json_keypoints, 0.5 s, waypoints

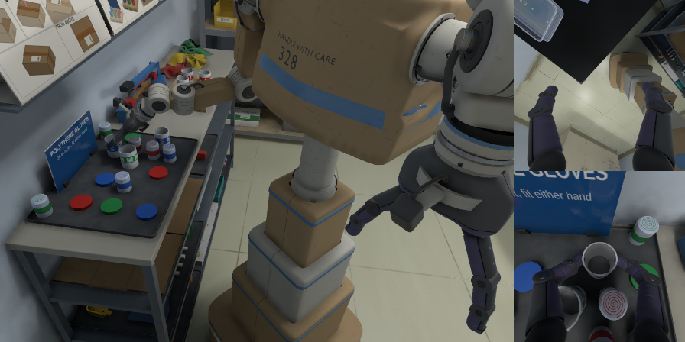R 354 -555 63, 50 -50 -71, -71 -70 0, 45, tips 0 -31 146, 0 31 146. L 348 398 418, 0 0 -100, 0 -100 0, 126, tips 0 75 146, 0 -74 147. Base. Camera 638 462 722, -53 -58 -62, -77 63 6
{"right": {"points": [294.3, -494.8, 148.4, 377.1, -532.0, 63.4, 330.9, -577.8, 63.4], "thumb": [0.0, -30.5, 145.6], "index": [0.0, 31.0, 146.3]}, "left": {"points": [348.7, 397.7, 538.4, 348.4, 324.6, 418.4, 348.5, 470.7, 418.3], "thumb": [0.0, 74.5, 146.0], "index": [0.0, -74.0, 146.6]}, "base": [0.0, 0.0, 0.000]}

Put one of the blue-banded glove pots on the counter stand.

{"right": {"points": [268.1, -508.9, 283.4, 342.1, -556.3, 197.9, 303.7, -589.2, 197.9], "thumb": [0.0, -10.2, 139.8], "index": [0.0, 0.9, 136.3]}, "left": {"points": [348.4, 397.7, 538.5, 348.2, 324.6, 418.5, 348.3, 470.7, 418.4]}, "base": [0.1, 0.1, 0.000]}
